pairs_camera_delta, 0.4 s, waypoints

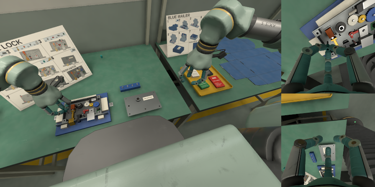R 220 -68 495, 0 57 82, -33 78 -54, 35, tips 0 -26 147, 22 13 147, -22 13 147. L -372 74 520, 1 59 81, 96 -22 16, 10, tips 0 12 146, 12 -7 146, -11 -6 146. Base. Camera 537, 0 -57 -82

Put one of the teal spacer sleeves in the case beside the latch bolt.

R: position x=-1 y=+0 z=+0 rotation rx=+0.1 ry=-0.1 rz=+0.2 grip=-1 thumb thumb_x=+0 thumb_y=+0 thumb_z=+0 index index_x=+1 index_y=+0 index_z=+0 middle middle_x=+0 middle_y=+0 middle_z=+0 | L: position x=+0 y=+6 z=+9 grip=-10 thumb thumb_x=+0 thumb_y=-3 thumb_z=-1 index index_x=-5 index_y=+3 index_z=-2 middle middle_x=+4 middle_y=+2 middle_z=-2 | base forward=+0 left=+0 turn_left=+0.0
